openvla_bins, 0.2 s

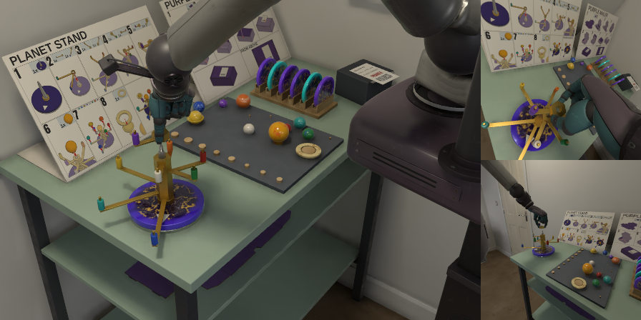R -153 -54 1104, -14 82 55, 0 -56 83, 13, tips 15 27 124, 15 65 125, 6 45 63, -10 43 56, -22 42 51. Base. Camera 764, 0 -83 -56

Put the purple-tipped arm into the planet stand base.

127 136 135 128 126 126 0 128 128 128 128 128 128 128 128 128 128 128 128 128 128 128 128 128 128
